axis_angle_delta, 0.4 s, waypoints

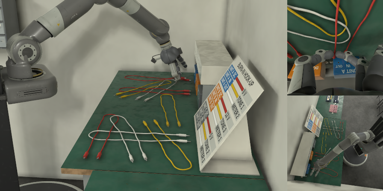R 822 22 31, 36 -18 -92, 60 80 7, 4, tips 0 -16 158, 30 125 157, 0 11 161, -30 126 156. Base. Camera -120 -1391 560, 43 83 -35, 89 -46 0

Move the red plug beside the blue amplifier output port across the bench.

position: -3.0 0.7 0.1; rotation: 0.00 -0.01 -1.00 26.3; gripper: 0.0; thumb: 0.0 0.9 -0.6; index: 0.0 0.2 -0.1; middle: 0.0 -1.3 -0.7; ring: 0.0 0.0 0.0
base: 0.0 0.0 0.0
